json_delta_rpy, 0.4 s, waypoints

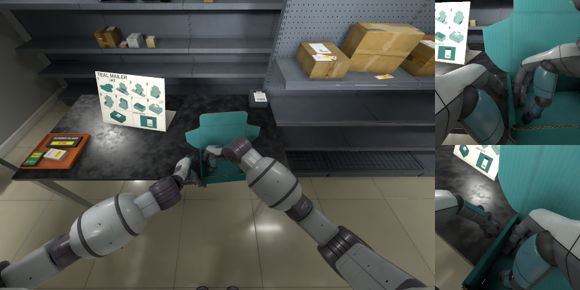R 593 48 762, -23 31 -92, 94 33 -13, 35, tips 21 30 154, 30 84 154, 5 86 154. L 549 84 787, 24 -47 -85, -94 -32 -8, 104, tips 21 4 154, 30 -120 155, 6 -121 154. Base. Head 0 52. Camera 170 0 1474, 62 0 -78, 0 -100 0

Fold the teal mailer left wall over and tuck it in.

{"right": {"position": {"x": 0.7, "y": 1.0, "z": -14.7}, "rotation": {"roll": 0.0, "pitch": 0.5, "yaw": -1.1}, "grip": 0.32, "thumb": {"thumb_x": -0.1, "thumb_y": 0.0, "thumb_z": 0.0}, "index": {"index_x": 2.1, "index_y": 6.8, "index_z": 1.5}, "middle": {"middle_x": 0.0, "middle_y": -0.2, "middle_z": -0.1}}, "left": {"position": {"x": 0.6, "y": -1.7, "z": 3.1}, "rotation": {"roll": 1.0, "pitch": -3.3, "yaw": 2.5}, "grip": 0.85, "index": {"index_x": 6.7, "index_y": 3.5, "index_z": 0.9}, "middle": {"middle_x": -0.2, "middle_y": -0.2, "middle_z": -0.4}}, "base": {"forward": -0.1, "left": 0.0, "turn_left": 0.0}}
